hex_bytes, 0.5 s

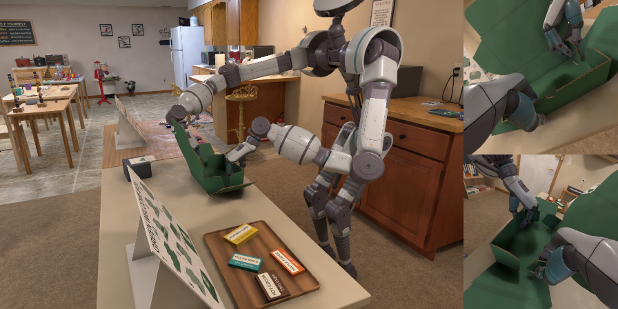R -175 534 1336, 19 98 9, 32 3 -95, 0, tips 22 49 152, 29 65 153, 6 69 155. L 4 564 1228, -2 100 0, 90 2 44, 0, tips 19 -45 153, 26 -62 153, 6 -64 152. Base. Camera 586, -1 35 94, 100 2 0

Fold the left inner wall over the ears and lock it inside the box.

86F81B8DE79C4B67EEFFF800800800800800800800800800800800800800800800FFF800800800800800800800800800800800800
